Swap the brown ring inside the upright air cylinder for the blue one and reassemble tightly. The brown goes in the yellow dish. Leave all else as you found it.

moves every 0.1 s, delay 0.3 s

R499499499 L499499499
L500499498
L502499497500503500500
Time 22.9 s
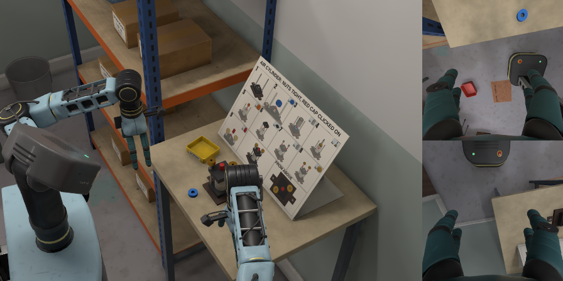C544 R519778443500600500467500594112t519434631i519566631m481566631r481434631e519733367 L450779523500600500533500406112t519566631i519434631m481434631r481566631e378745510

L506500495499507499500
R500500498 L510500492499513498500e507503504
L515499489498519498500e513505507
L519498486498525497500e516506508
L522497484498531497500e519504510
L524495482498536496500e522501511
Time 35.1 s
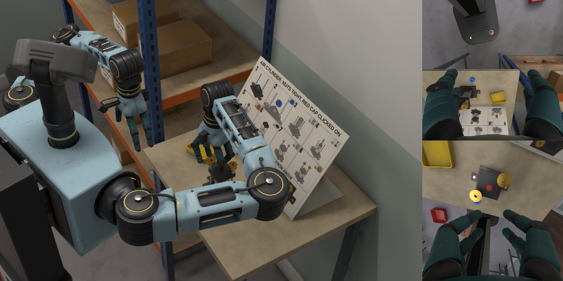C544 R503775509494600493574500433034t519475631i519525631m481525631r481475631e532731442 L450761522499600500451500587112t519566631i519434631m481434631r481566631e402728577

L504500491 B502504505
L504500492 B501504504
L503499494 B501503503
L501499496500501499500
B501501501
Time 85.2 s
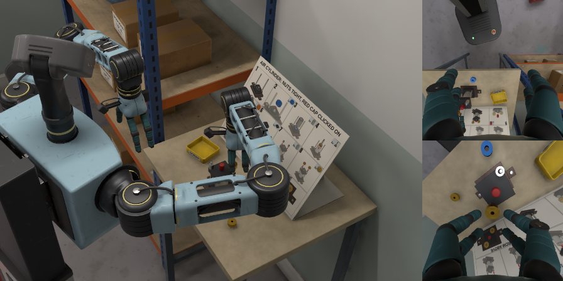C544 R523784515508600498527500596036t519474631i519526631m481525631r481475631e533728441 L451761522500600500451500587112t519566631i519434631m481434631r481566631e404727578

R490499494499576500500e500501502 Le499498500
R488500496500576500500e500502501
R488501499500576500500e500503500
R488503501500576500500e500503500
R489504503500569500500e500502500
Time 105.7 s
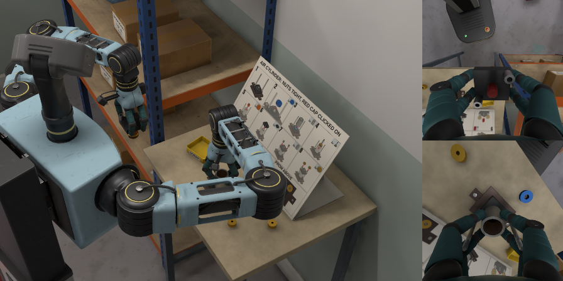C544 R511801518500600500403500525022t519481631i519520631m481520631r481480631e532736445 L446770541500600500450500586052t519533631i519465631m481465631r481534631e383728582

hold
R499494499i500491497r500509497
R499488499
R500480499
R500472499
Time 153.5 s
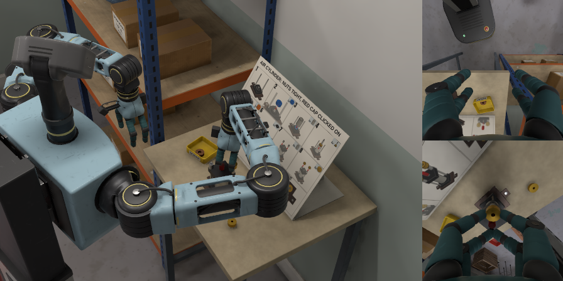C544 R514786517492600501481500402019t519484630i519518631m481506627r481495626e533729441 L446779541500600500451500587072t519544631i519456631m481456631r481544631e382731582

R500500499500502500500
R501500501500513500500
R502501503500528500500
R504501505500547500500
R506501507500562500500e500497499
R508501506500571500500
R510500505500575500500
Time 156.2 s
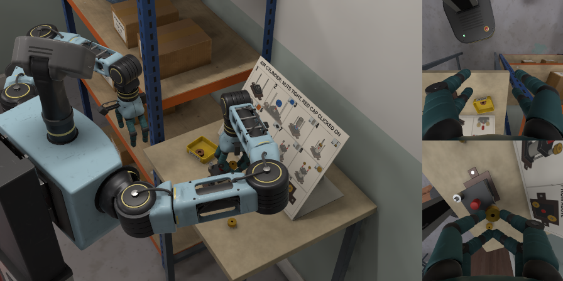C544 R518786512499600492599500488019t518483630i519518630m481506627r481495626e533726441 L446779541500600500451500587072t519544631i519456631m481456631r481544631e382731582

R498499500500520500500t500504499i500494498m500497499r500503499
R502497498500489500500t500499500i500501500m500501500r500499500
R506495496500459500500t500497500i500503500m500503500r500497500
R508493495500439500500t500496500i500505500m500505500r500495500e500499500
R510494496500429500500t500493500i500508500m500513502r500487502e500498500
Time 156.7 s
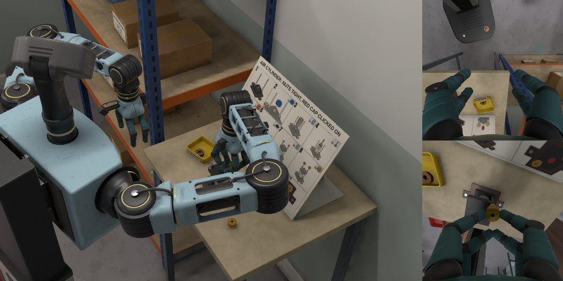C544 R516786512495600494578500437021t518481631i519518630m481507627r481494627e533726441 L446779541500600500451500587072t519544631i519456631m481456631r481544631e382731582

R510496498500425500500t500492500i500505500m500514503r500486503e500499500
R510499501500424500500t500497500m500512503r500487503e500500501
R510500504500424500500m500508502e500501501
R509500506500424500500r500495501e500501501
R507499508500424500500m500503501r500497501e500501501
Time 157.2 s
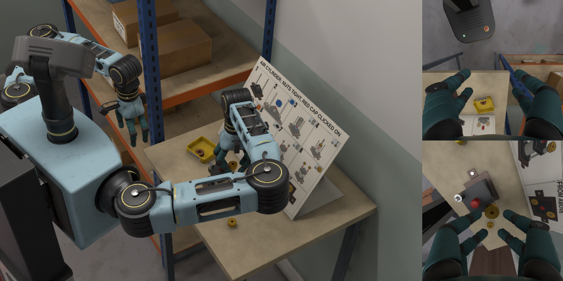C544 R520784512502600492596500528036t518473631i519525631m481520629r481480629e533726440 L446779541500600500451500587072t519544631i519456631m481456631r481544631e382731582

R505499509500424499500e500501500
R502499510500424499500e500501500
R500500510500424499500e500502500
R497499510500424500500e500501500
R495499509500424500500e500502501
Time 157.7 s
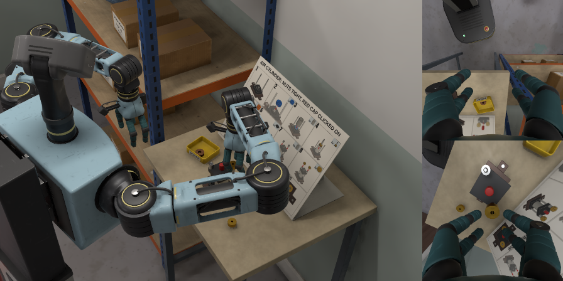C544 R524785515508600499518500598035t518474631i519525631m481525631r481475631e533726441 L446779541500600500451500587072t519544631i519456631m481456631r481544631e382731582

R493499508500424500500e500502501
R491500507500424500500e500502501
R490500505500424500500
R489500503500424500500
R489499500500424500500
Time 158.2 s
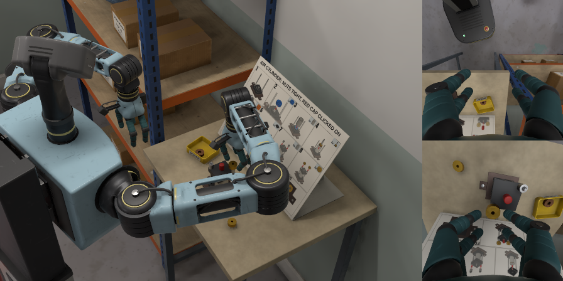C544 R522784519505600506420500560035t518474631i519525631m481525631r481475631e533727441 L446779541500600500451500587072t519544631i519456631m481456631r481544631e382731582

R489499498500424500500e500503501
R489500495501424500500e500503501
R490502494501424500500e500504501
R491504492500425500500e500504501
R493504492500435500500
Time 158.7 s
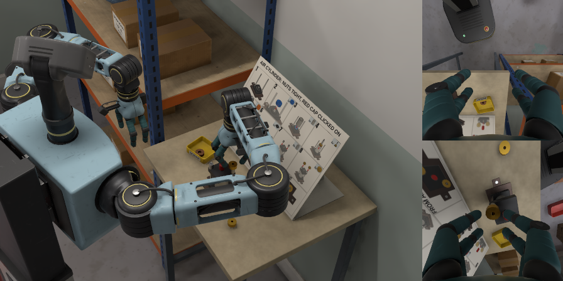C544 R517784520497600507410500456035t518474631i519525631m481525631r481475631e533728441 L446779541500600500451500587072t519544631i519456631m481456631r481544631e382731582

R496503492500448500500t500505500i500495500m500494500r500506500
R497502494500467500500t500502500i500499500m500498500r500502500
Rt500506499i500490498m500490498r500510498
R499501498t500504500i500496500m500495500r500505500
hold
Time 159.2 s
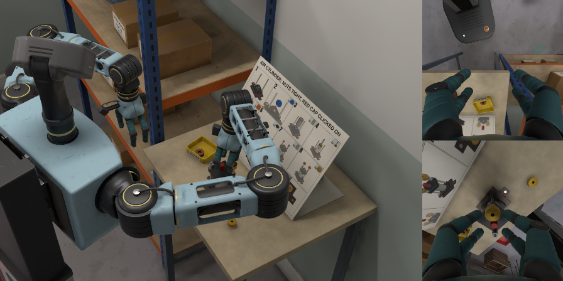C544 R515786517492600502476500403030t518477631i519523631m481522631r481478631e533730441 L446779541500600500451500587072t519544631i519456631m481456631r481544631e382731582

Rt500498501i500503501m500497501r500503501
Rt500504499i500493498m500494498r500506498
Rt500510497i500484495m500485494r500515494
Rt500517494i500475490m500478489r500522489
R500499501500507500500m500482491r500518491
R500499503500520500500t500517494i500477490r500512494
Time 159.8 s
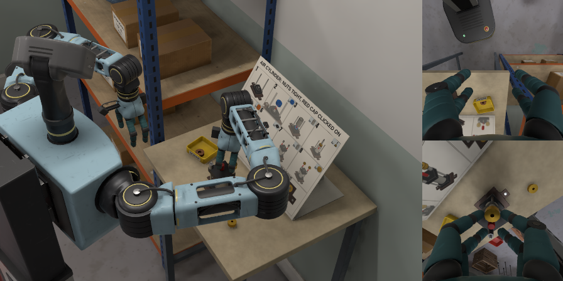C544 R515786517492600501481500402023t518480631i519519630m481514630r481486630e533730441 L446779541500600500451500587072t519544631i519456631m481456631r481544631e382731582

R501499505500538500500t500516494m500488494
R504499507500555500500e500496499
R506499507500567500500i500476490e500494499
R508499506500573500500
R509499505500576500500
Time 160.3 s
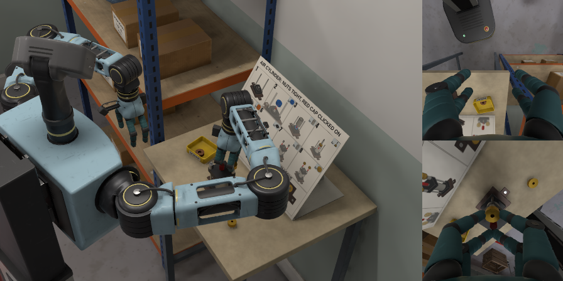C544 R515786518493600503455500411019t518482630i519518630m481506627r481494627e533730441 L446779541500600500451500587072t519544631i519456631m481456631r481544631e382731582

R510500502500576500500
R511500500500576499500e500498500
R511500498500576499500e500496500
R510499495500576499500e500496500
R509499493500576500500e499496502
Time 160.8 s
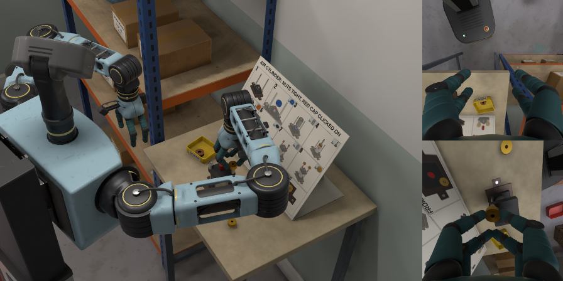C544 R519786520499600508400499495019t518483630i519518631m481505627r481494627e533729441 L446779541500600500451500587072t519544631i519456631m481456631r481544631e382731582

R508500491500576500500e499496502
R506499490500576500500
R503499488500576499500
R501499488500576499500
R498499488500576500500e500499501
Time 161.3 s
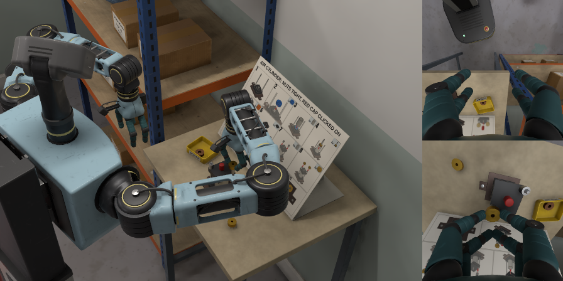C544 R523787518507600504451500587019t518483630i519518631m481505627r481494627e533727441 L446779541500600500451500587072t519544631i519456631m481456631r481544631e382732582

R496499489500576500500e500499501
R494500490500577500500e500499501
R492500491500577500500e500500501
R491499493500577500500e500500500
R489499495500576500500e500501500
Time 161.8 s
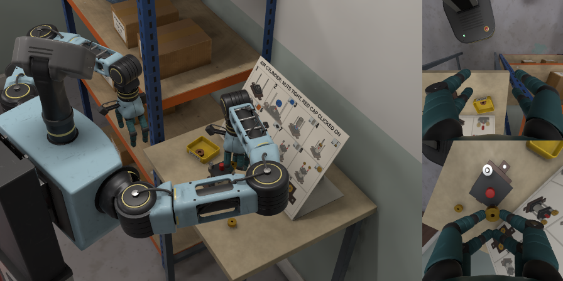C544 R523786514507600496555500583019t518483630i519517631m481505627r481494627e533727441 L446779541500600500451500587072t519544631i519456631m481456631r481544631e382731582

R489499498500576500500e500501500
R489499500500576501500e500500500
R490499502500570501500e500500500
R492499503500560501500e500500500
R495499502500536500500t500508497i500488495m500494497r500506497e500500500
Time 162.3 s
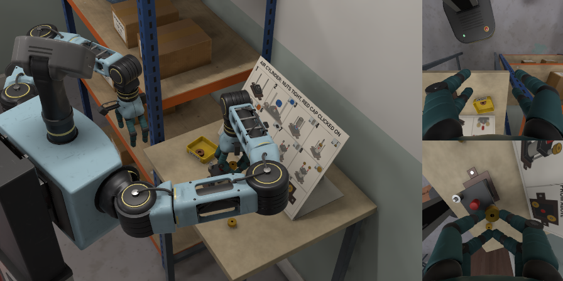C544 R518787512500600492599499488019t518482630i519517631m481505627r481494627e533727441 L446779541500600500451500587072t519544631i519456631m481456631r481544631e382731582

R499497499500504500500t501500500i500499500m500499500r500501500e500500500
R503495497500472500500t500498500i500502500m500502500r500498500e500499500
R507493495500448500500t500496500i500504500m500504500r500496500e500498500
R509493496500433500500t500493500i500507500m500512502r500488502e500498500
R510496497500427500500t500493500i500507500m500514503r500486503e500499500
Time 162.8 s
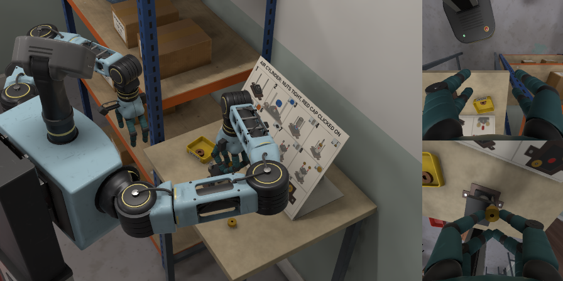C544 R516786512495600493578500437021t518481631i519518631m481506627r481493627e533727441 L446779541500600500451500587072t519544631i519456631m481456631r481544631e382731582

R510498500500425500500t500497500i500504500m500513503r500487503e500500500
R510499502500424500500i500502500m500509502r500491502e500501500
R509499505500424500500m500506501r500494501e500501500
R507500507500424500500e500501500
R506500508500424500500e500500500
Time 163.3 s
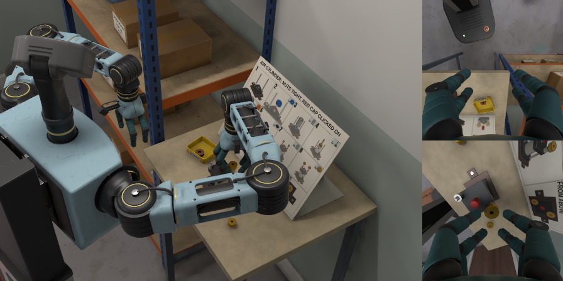C544 R520784512502600492596500528036t518473631i519525631m481520630r481479630e533726441 L446779541500600500451500587072t519544631i519456631m481456631r481544631e382731582

R504500509500424500500e500500500
R501499510500424499500e500500500
R499499511500424499500e500502501
R496499510500424500500e500502501
R494499509500424500500e500502501
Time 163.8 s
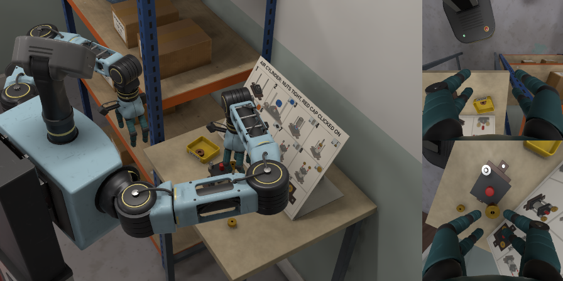C544 R524785515508600498518500598035t518474631i519525631m481525631r481475631e533726441 L446779541500600500451500587072t519544631i519456631m481456631r481544631e382731582

R492500507500424500500e500503501
R491500506501424500500e500503501
R489500504500424500500e500503501
R488499502500424500500e500503501
R488499499500424500500e500504501
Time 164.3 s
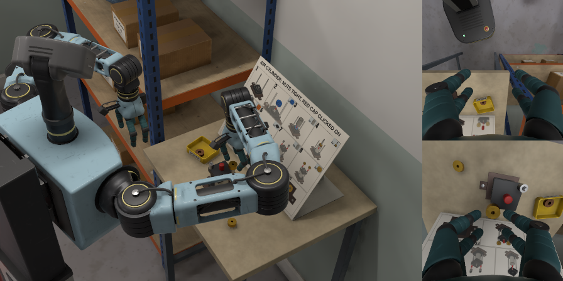C544 R522784519505600506420500560035t518474631i519525631m481525631r481475631e533727441 L446779541500600500451500587072t519544631i519456631m481456631r481544631e382731582

R489499496500424500500e500503501
R490501494500424500500
R491503492500424500500
R492504492500430501500
R495504492500440501500
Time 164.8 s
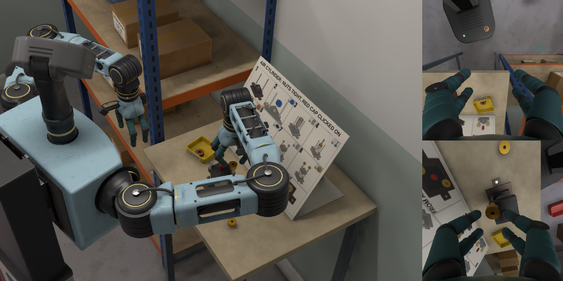C544 R517784520497600507406500466035t518474631i519525631m481525631r481475631e533728441 L446779541500600500451500587072t519544631i519456631m481456631r481544631e382731582

R497502494500457500500t500511500i500490500m500490500r500510500e500502500
R498502496501476500500t500503500i500494499m500495500r500505500e500500500
Rt500503500i500496500m500497500r500503500e500499500
Rt500504500i500495500m500496500r500504500
R499500499t500504500i500496500
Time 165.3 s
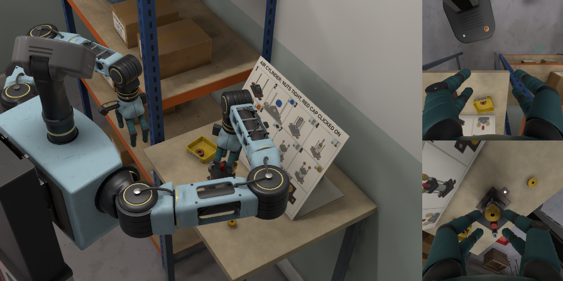C544 R515786517492600502476500403027t518479631i519522631m481521631r481479631e533730441 L446779541500600500451500587072t519544631i519456631m481456631r481544631e382731582

R499500499500500500500t500504500i500496500
Rt500503499i500495498m500496499r500504499
Rt500509496i500485494m500488495r500512495
R499500500500502500500t500515494i500477490m500481491r500519491
R500500501500513500500t500515494i500476489m500482491r500518491
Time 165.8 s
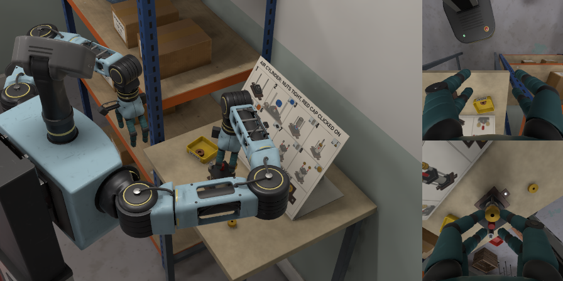C544 R515786517492600502481500402021t518481631i519518631m481516631r481484631e533730440 L446779541500600500451500587072t519544631i519456631m481456631r481544631e382731582

R501499503500528500500t500516494i500476489m500487494r500513494
R503499505500547500500m500489495r500511495
R505499507500562500500e500498500
R507499507500572500500i500476489e500496500
R509499506500575500500e500495500
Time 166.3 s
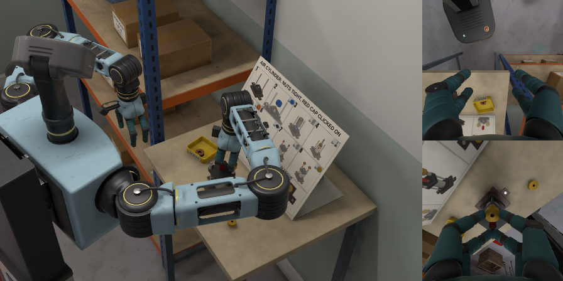C544 R515786518492600503463500407018t518482630i519517631m481506626r481494626e533731441 L446779541500600500451500587072t519544631i519456631m481456631r481544631e382731582

R510500503500576500500e500497500
R511500501500576499500e500497500
R511500499500576499500e499495502
R511499497500576500500
R510499494500576500500
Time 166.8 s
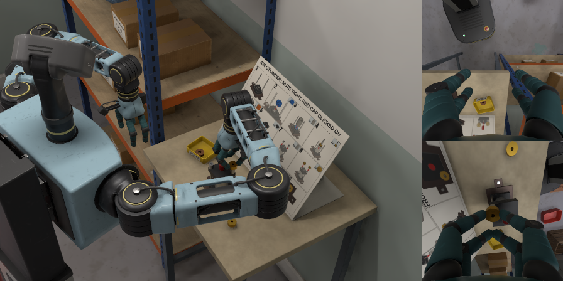C544 R518786520498600508401500484018t518483630i519517631m481506627r481494627e533729440 L446779541500600500451500587072t519544631i519456631m481456631r481544631e382731582

R509499492500576500500
R507500490500576500500
R505500489500576500500e500497501
R502500488500576500500e500497501
R500499488500576500500e500497501
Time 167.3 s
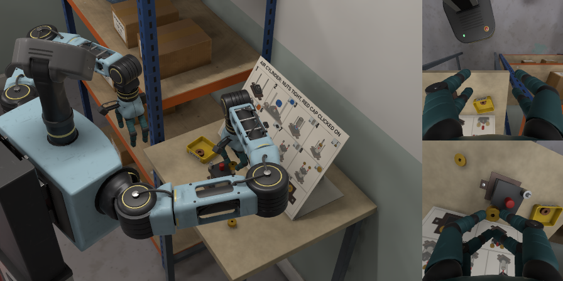C544 R522786519506600505441500581018t518483630i519517631m481506627r481494627e533728441 L446779541500600500451500587072t519544631i519456631m481456631r481544631e382732582

R497500488499576500500e500500501
R495499489499576500500e500500501
R493499490499577500500e500501501
R492499492500577500500e500501500
R490500494500576500500e500501500
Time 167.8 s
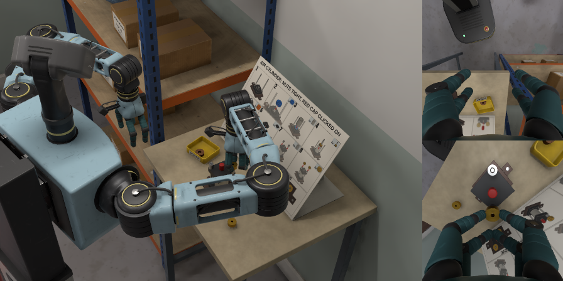C544 R523787514507600497546500589018t518483630i519517631m481506627r481494627e533728441 L446779541500600500451500587072t519544631i519456631m481456631r481544631e382731582

R489500496500576500500e500501500
R489500499499576500500e499499503
R489499501499575500500e500500500
R491499502500565500500e500501500
R493499502500551500500t500512496i500481492m500492496r500508496
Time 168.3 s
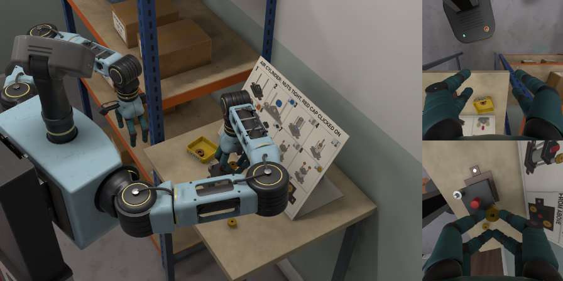C544 R519787512500600492600500499018t518483630i519517631m481506627r481494627e533728441 L446779541500600500451500587072t519544631i519456631m481456631r481544631e382731582

R497497500500521500500t500504499i500493498m500497499r500503499
R501495497500491501500t500499500i500501500m500501500r500499500
R504494496500463500500t500497500i500503500m500503500r500497500e500497499
R507493495500445500500t500496500i500505500m500505500r500495500e500497500
R508495496500435500500t500493500i500508500m500513502r500487502e500497500
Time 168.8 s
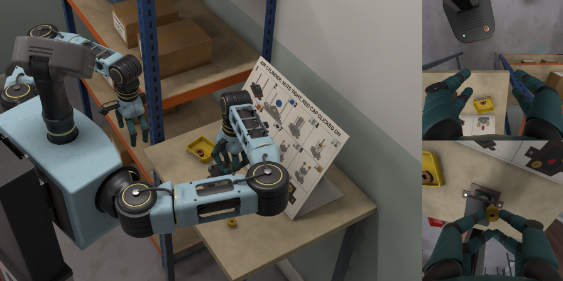C544 R516786513495600493575500434020t518482631i519517631m481506627r481494627e533728441 L446779541500600500451500587072t519544631i519456631m481456631r481544631e382731582

R509498498500432500500i500506500m500514503r500486503e500500500
R510500501500431500500t500497500m500513503r500487503e500500500
R510500502500431500500e500500500
R508499504500431500500m500505501r500495501e500500500
R507499505500431500500m500503501e500501500
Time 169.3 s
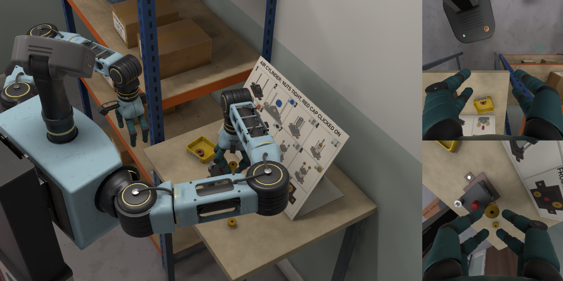C544 R519785511501600492600500508035t518474631i519525631m481518629r481481629e533727441 L446779541500600500451500587072t519544631i519456631m481456631r481544631e382731582

R505499507500431500500e500501501
R504499508500431500500e500500500
R502500509500431500500e500500500
R500500509500431499500e500501500
R498501510500431500500e500503501
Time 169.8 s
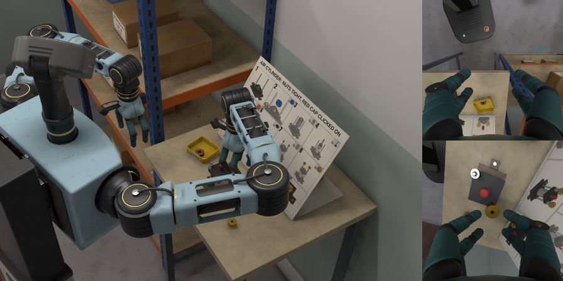C544 R523784514507600496546500589036t518474631i519526631m481525631r481475631e533727441 L446779541500600500451500587072t519544631i519456631m481456631r481544631e382731582

R497503509500433500500e500503501
R496504507500441500500e500503501
R496503505501453500500t500506500i500494500m500494500r500505501e500501500
R497502503501470500500t500502500i500498500m500498500r500501500e500503501
R498502501t500507498i500490497m500489497r500510497
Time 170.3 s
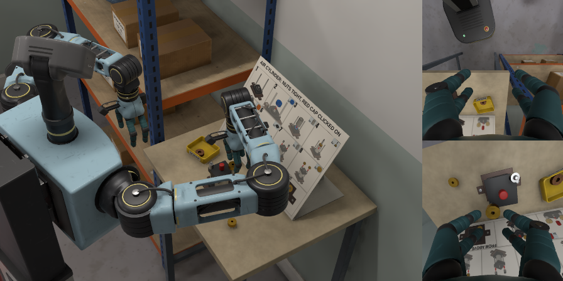C544 R523785518507600503460500591036t518474631i519526631m481525631r481475631e533728441 L446779541500600500451500587072t519544631i519456631m481456631r481544631e382731582

Rt500505500i500495500m500495500r500505500
hold
Rt500503501i500503501m500498501r500501501
Rt501500500i500499500m500499500
Rt500506498i500490497m500491497r500508497
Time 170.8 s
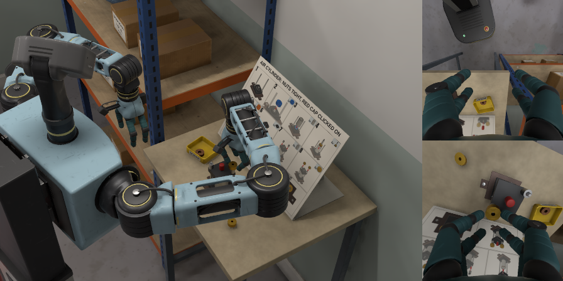C544 R522786520505600506425500566023t518481630i519520630m481517630r481482630e533729441 L446779541500600500451500587072t519544631i519456631m481456631r481544631e382731582

Rt500511495i500480493m500483493r500517493
R500499498500506500500t500515494i500475489m500479490r500522490
R501499497500518500500r500516492
R502499495500534500500t500515494i500475489m500488494r500512494
R503499492500550500500r500511495e499497503
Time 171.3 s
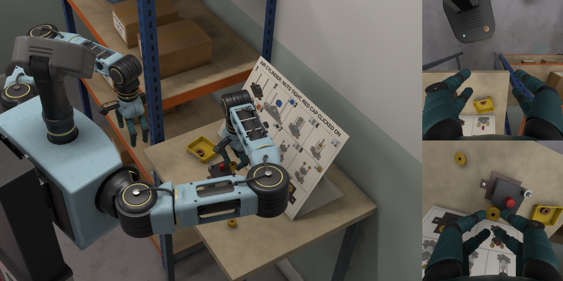C544 R522787519505600506426500567019t518484630i519518631m481505627r481493626e533729441 L446779541500600500451500587072t519544631i519456631m481456631r481544631e382731582

R503499490500561500500
R502499489500567500500
R500499489500569500500
R498499489499569500500e500500502
R496499490499569500500e500499502
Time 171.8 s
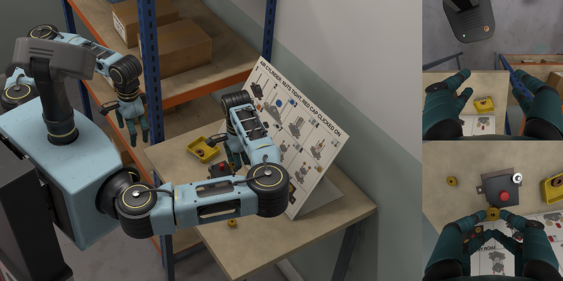C544 R524787517508600502485500599018t518484630i519518631m481505627r481494627e533728440 L446779541500600500451500587072t519544631i519456631m481456631r481544631e382732582

R494499491499569500500e500499502
R492499492500569500500e500500501
R491499494500569500500e500501500
R491499496500569500500e500501500
R490499497500569500500e500501500
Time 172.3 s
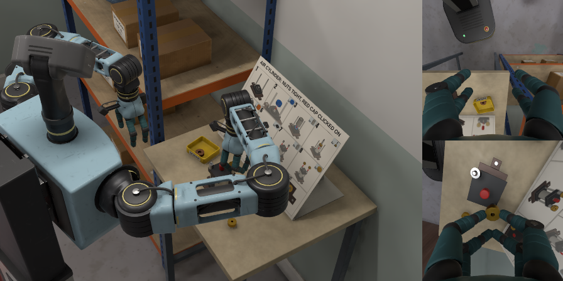C544 R522787512505600494575500566018t518483630i519518631m481505627r481494627e533728441 L446779541500600500451500587072t519544631i519456631m481456631r481544631e382731582

R490499499500570500500e500500500
R490499501500570500500e500500500
R491499503500564500500e500500500
R493499503500554500500e500500500
R496499503500539500500e500500500
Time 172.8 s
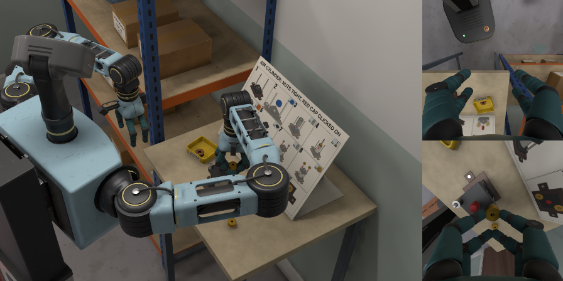C544 R517787512497600492596500472018t518483630i519517630m481505627r481494627e533728441 L446779541500600500451500587072t519544631i519456631m481456631r481544631e382731582

R498499501500522500500e500500500
hold
hold
hold
hold
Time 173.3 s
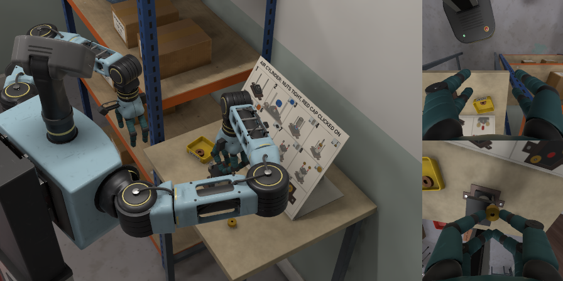C544 R515787513494600494569500427018t518483630i519517630m481505627r481494627e533728441 L446779541500600500451500587072t519544631i519456631m481456631r481544631e382731582

R500494499t500508497i500488495m500494497r500506497
R500488499500496500500t500501500i500501500m500499500r500499500
R501480498500483500500t500498500i500502500m500502500r500498500
R501475496501469499500t500496500i500504500m500504500r500496500
R502477491501456499500t500493500i500507500m500512501r500489501
R503482486500449500500m500515503r500487503e500492494
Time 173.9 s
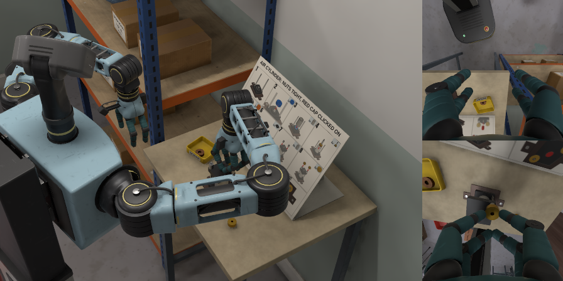C544 R516784513494600494572500431019t518483630i519518630m481506627r481492627e533727441 L446779541500600500451500587072t519544631i519456631m481456631r481544631e382731582

R504490482499443500500t500496500i500504500m500514503r500487503
R505498479499439500500m500510503
R506508474500434500500r500494502
R508516469500432500500
R509521465500430500500e501508463
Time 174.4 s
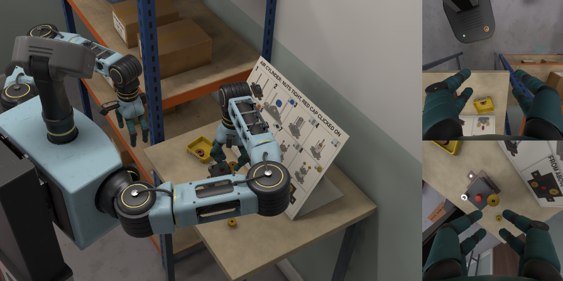C544 R517777507500600492600500497033t518475630i519524631m481522630r481478630e533725437 L446779541500600500451500587072t519544631i519456631m481456631r481544631e382731582

R509523465499431500500m500501500
R507522470499434500500i500501501m500501500
R505520477499439500500
R505522481499446500500
R504527483499450500500
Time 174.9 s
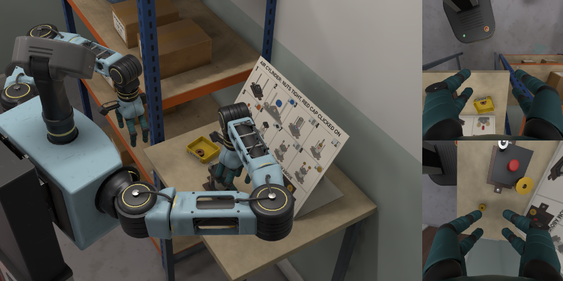C544 R521785494507600496558500582034t518475630i519525631m481525631r481475631e534729422 L446779540500600500451500587072t519544631i519456631m481456631r481544631e382731582

R503531487500452500500
R502532490500453500500e497506487
R501528494500465500500e498504493
R500521497500478500500e499505496
R499512498e500503499
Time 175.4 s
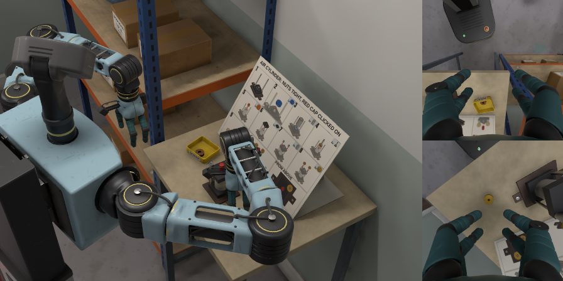C544 R523797488508600501486500599035t518475630i519526631m481525631r481475631e532733413 L446779541500600500451500587072t519544631i519456631m481456631r481544631e382731582

R499505499e500501500
Re500501501
hold
hold
hold
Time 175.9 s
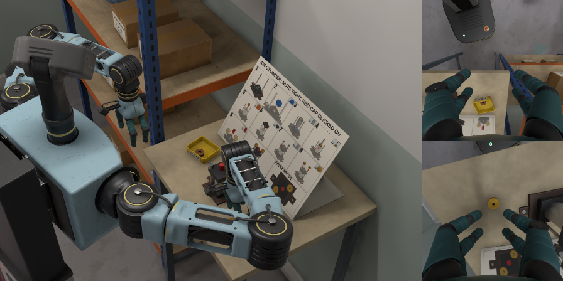C544 R523803487508600503467500595035t518475630i519526631m481525631r481475631e532734412 L446779541500600500451500587072t519544631i519456631m481456631r481544631e382731582

hold
R498506501
R498513501
R498522501
R498527501
R498524500
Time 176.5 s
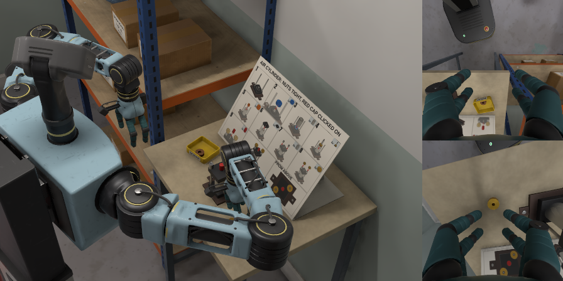C544 R523804487508600502468500595035t518475630i519526631m481525631r481475631e532735412 L446779541500600500451500587072t519544631i519456631m481456631r481544631e382731582

R499517500t501505501i500494500m500495500r500505500
R499510499t501510501
Ri500494500m500495500r500505500
Ri500494500m500495500r500506500
Rt500499500i500499500m500495500r500505500
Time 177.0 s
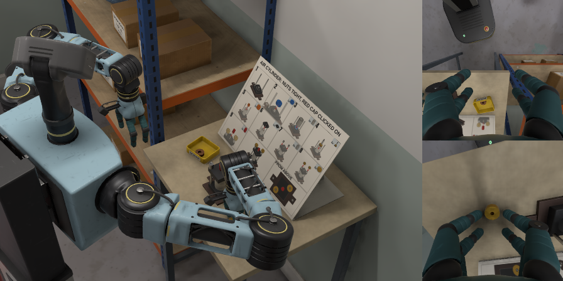C544 R523813488508600502468500595027t519479631i519522632m481522631r481478631e532738414 L446779541500600500451500587072t519544631i519456631m481456631r481544631e382731582

Rt500503499i500497499m500499500r500501500
Rt500509497i500489496m500492497r500508497
Rt500515494i500480492m500484493r500517493
Rt500518492i500474488m500478489r500522489
R499497500m500484492r500516492
